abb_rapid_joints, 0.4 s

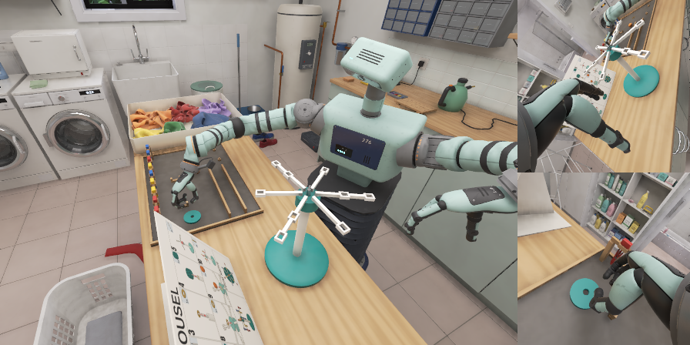R joints 54 63 -27 85 87 -76 62, 636 -325 55, 3 34 -94, 99 -17 -2, 11, tips 14 23 91, 14 56 91, 5 36 62. L joints -55 134 90 74 164 -96 -9, 503 294 308, 1 1 -100, -47 88 0, 81, tips 13 10 103, 18 -89 104, 3 -90 105. Torso joints 201. Base. Camera 935 231 647, -61 -51 -60, -66 75 2
T_ROB_R: MoveAbsJ [54.0,63.1,-27.1,85.3,87.3,-75.7,62.2], vmax, fine, tool0;
T_ROB_R: g_MoveTo 11.0;
T_ROB_R: Set_thumb [14.3,22.7,90.8];
T_ROB_R: Set_index [14.4,56.3,91.3];
T_ROB_R: Set_middle [5.3,36.5,62.2];
T_ROB_L: MoveAbsJ [-55.0,133.5,90.3,74.4,164.2,-96.3,-9.4], vmax, fine, tool0;
T_ROB_L: g_MoveTo 80.6;
T_ROB_L: Set_thumb [12.7,10.4,103.3];
T_ROB_L: Set_index [17.8,-89.1,104.2];
T_ROB_L: Set_middle [3.4,-89.6,105.2];
Set_torso [200.7];
Set_base [0.0,0.0,0.0];

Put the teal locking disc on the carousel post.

T_ROB_R: MoveAbsJ [52.1,61.5,-27.7,85.5,84.3,-73.1,62.0], vmax, fine, tool0;
T_ROB_R: g_MoveTo 37.5;
T_ROB_R: Set_thumb [12.8,4.6,95.9];
T_ROB_R: Set_index [12.4,74.3,96.3];
T_ROB_R: Set_middle [5.3,36.7,62.0];
T_ROB_L: MoveAbsJ [-55.0,133.5,90.3,74.4,164.2,-96.3,-9.3], vmax, fine, tool0;
T_ROB_L: Set_thumb [12.7,10.3,103.3];
Set_base [0.0,-0.1,0.0];
